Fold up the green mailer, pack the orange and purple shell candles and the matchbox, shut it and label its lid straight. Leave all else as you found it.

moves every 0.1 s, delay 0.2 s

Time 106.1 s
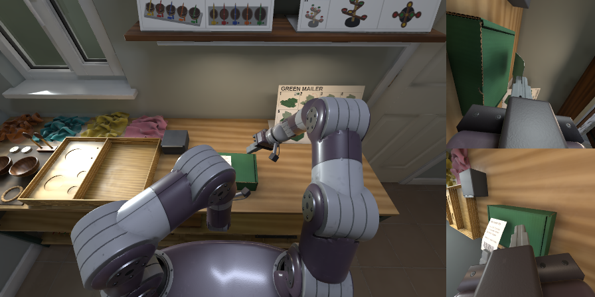C550 R530652380444581519583553519000e556556320 L504649358504524597502403524000e495567295 E500550

L499518499
L498514499500501500500
L499507499
hold
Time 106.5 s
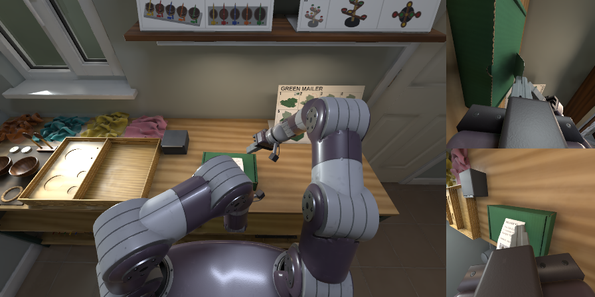C550 R530652380444581519583553519000e556556320 L513656358504526597501403526000e501573295 E500550

hold
hold
hold
hold
L497500500
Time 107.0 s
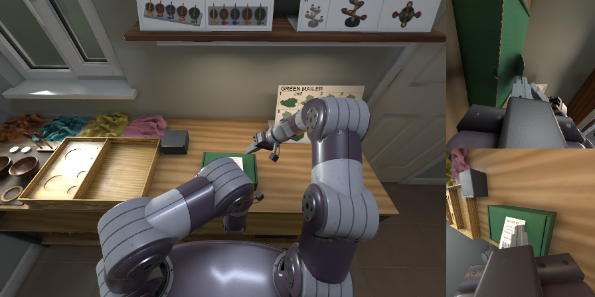C550 R530652380444581519583553519000e556556320 L513658358505526597501403526000e502575295 E500550

hold
hold
hold
R482506500
R465514500 L498500500
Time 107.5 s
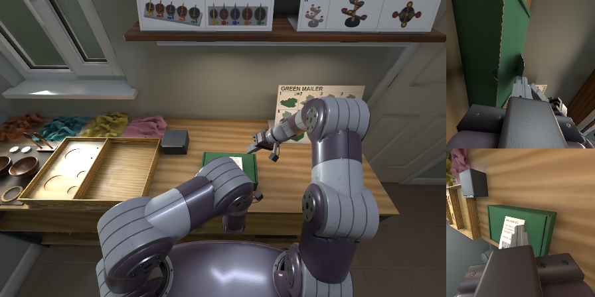C550 R530652380444581519583553519000e556556320 L513658358505526597501403526000e502575296 E500550

R458517500 L497502500
R461515500 L498503499
R477514499
R492512499 L500500499
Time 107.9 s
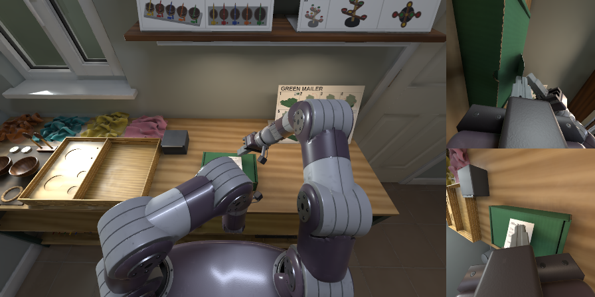C550 R518658380444581519583553518000e549559323 L512658358505526597501403526000e502575296 E500550

R499509499
R500507499
R499504499
hold
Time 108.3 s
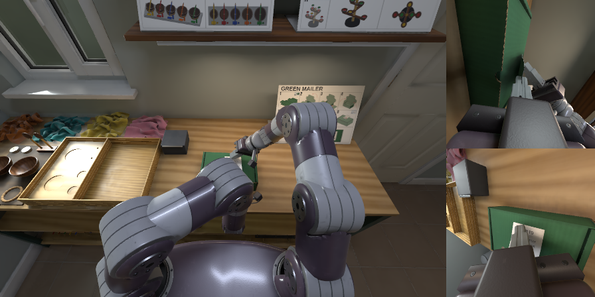C550 R512663380444581519583553519000e546563325 L512659358505526597501403526000e502576296 E500550

hold
L499499499500500500514
hold
hold
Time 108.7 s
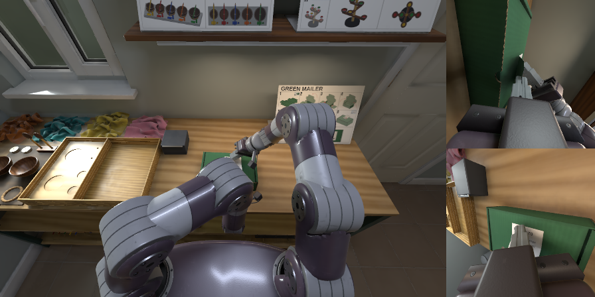C550 R512664380444581519583553519000e546563326 L512659358505526596502403526000e502576297 E500550

hold
L500497494494508501500
L500495484482521503500
R499501500 L497495477478531505500
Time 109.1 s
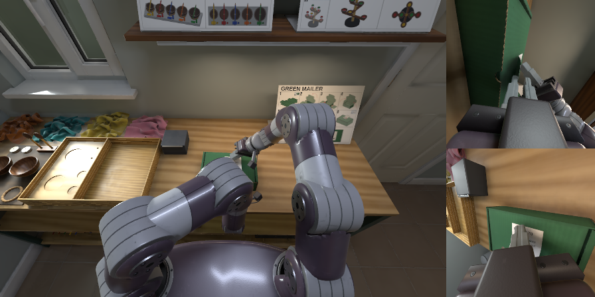C550 R512664380444581519583553519000e546564326 L512659358506527596502404527014e502576297 E500550

R500501502501501499500 L492497477484537506500
L492503480491541505500
Re499501499 L492515479494542504500e452502535
L495526478496537503500
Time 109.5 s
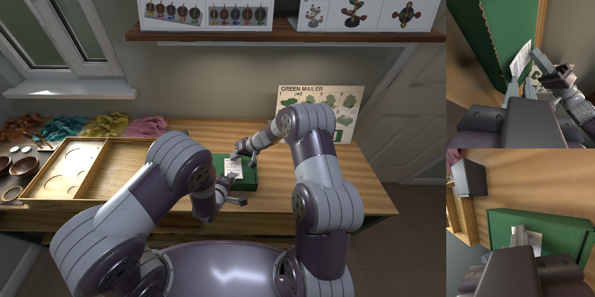C550 R512664380444581519583553518000e546564326 L511658350545551574527414543014e483561300 E500550

L503533485498524502500
L508533493499511500500
L506522499
L502511502500501500500
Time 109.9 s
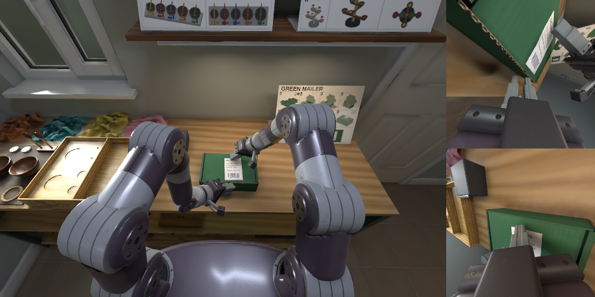C550 R513664380444581519583553518000e546564325 L511670343569556545547417530014e470567313 E500550

hold
hold
hold
hold
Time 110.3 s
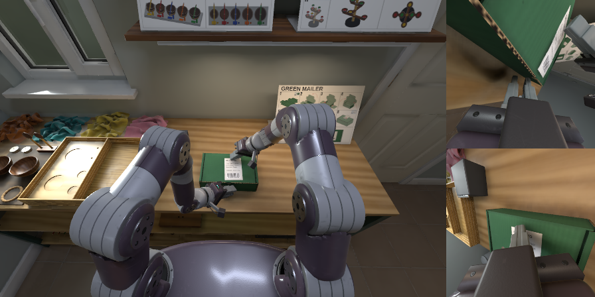C550 R512664380444581519583553518000e546564325 L512674344571556544547417529014e471573318 E500550

hold
hold
L501500499
hold
L500499500
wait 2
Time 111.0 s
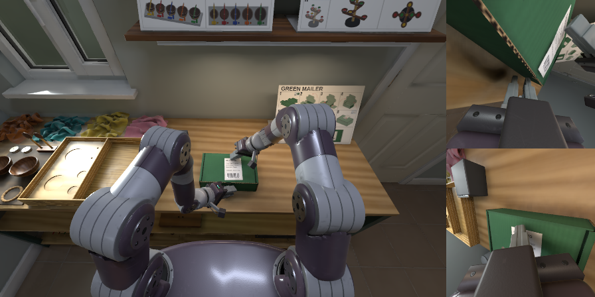C550 R512664380444581519583553518000e546564325 L513674344571556544547417529014e471573317 E500550

hold
R499501499
R499502494
R499502487
R498502481
R498503479
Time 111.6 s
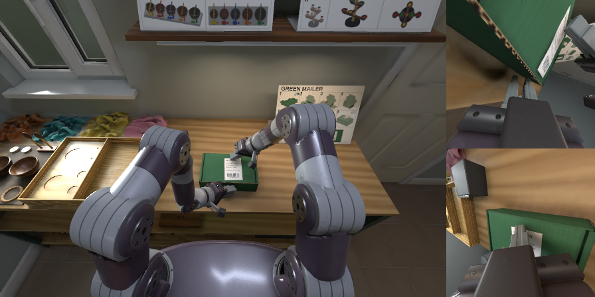C550 R512664380444581520583553518000e546563325 L513674344571556544547417529014e471573317 E500550

R498503479 L500499500
R498502480
R499503480
R499503480
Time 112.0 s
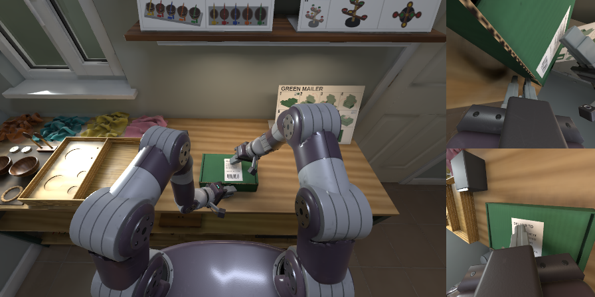C550 R512664374445581520583553518000e546561322 L512674343571556544547417529014e471573317 E500550

R498502479
R498503479
R498503480
R498503479
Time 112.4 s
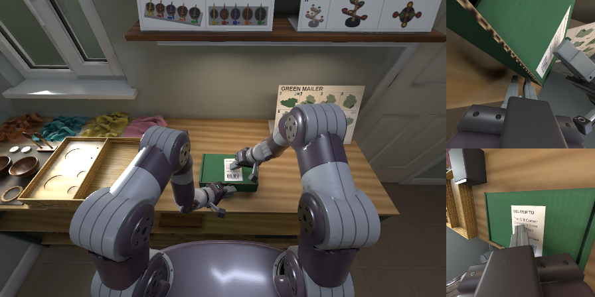C550 R512664366445581520583553518000e546558318 L512674343571556544547417529014e471573317 E500550

R498503479
R499502480
R499502485
R499502492
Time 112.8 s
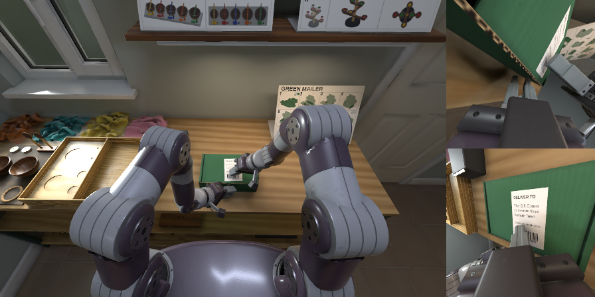C550 R511665359445581520583553518000e545557315 L512674343571556544547417529014e471573317 E500550

hold
hold
R500491497 L479486495500500500540
R502479497 L457474490500500500540
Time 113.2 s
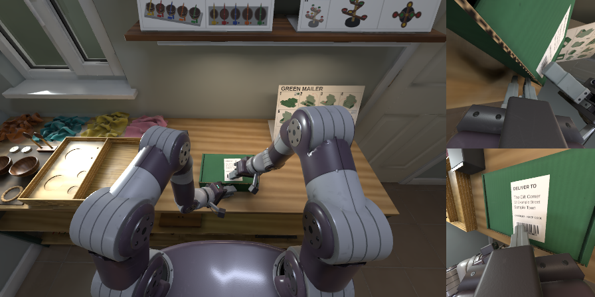C550 R511665355444581520583553518000e545556313 L512674344571556544547417529014e471573317 E500550

R512471498 L446472492500500500540
R525470498500500500540 L444474498500500500540
R537479501500500500540 L445475502
R544490505499500500540 L446475502
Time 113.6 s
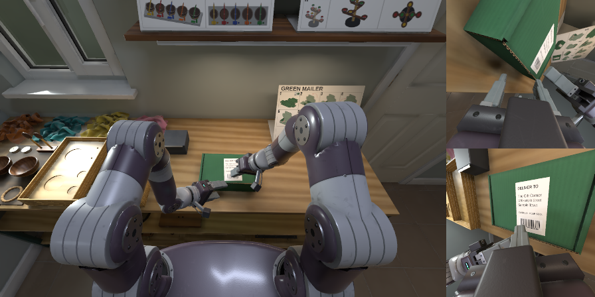C550 R512659354444581519583553518000e547550309 L500667341571556544547417529059e456564314 E500550

R546494507499500500540 L446475502
R546494506500499499540 L449477502
R546494505500500499525 L468486500
R543494505 L489495499
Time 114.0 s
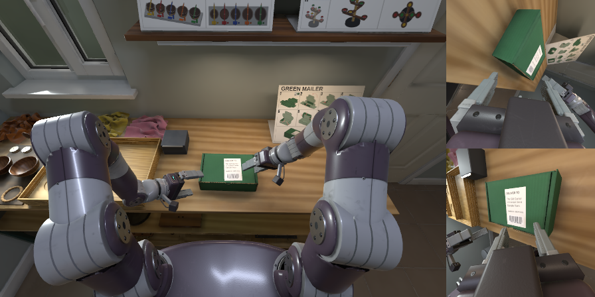C550 R531651356444581519583553518069e557547307 L473654342571555544547417529094e436554306 E500550

R528497503
L501500500500500501500
L499500499
hold
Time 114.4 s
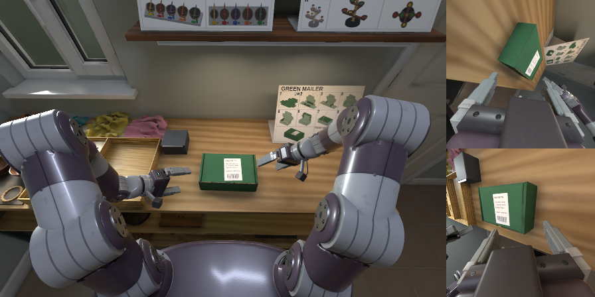C550 R548649358444581519583553518094e565548307 L465651343571555544547417529094e432552303 E500550

hold
hold
hold
hold
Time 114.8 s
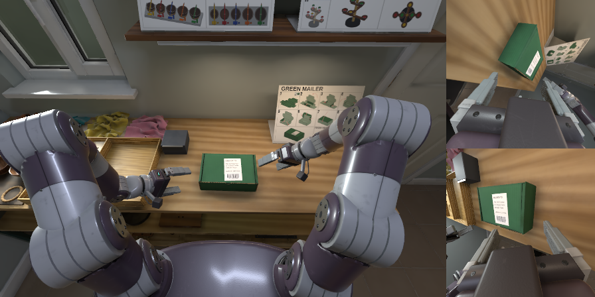C550 R548649358445581519583553518094e565548307 L465651343570556544548417529094e432552303 E500550

L500499499
hold
hold
hold
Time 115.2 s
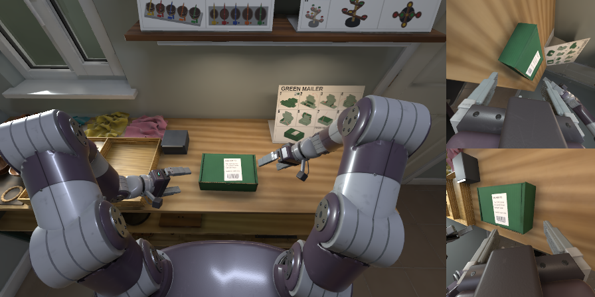C550 R548649358445581519583553518094e565548307 L465651343570556544548417529094e432552303 E500550

hold
hold
hold
hold
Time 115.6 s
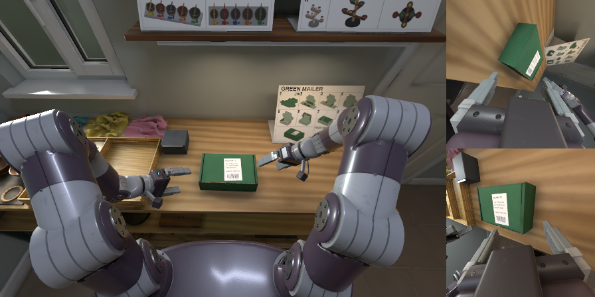C550 R548649358445581519583553518094e565548307 L465651343570556544548417529094e432552303 E500550

done
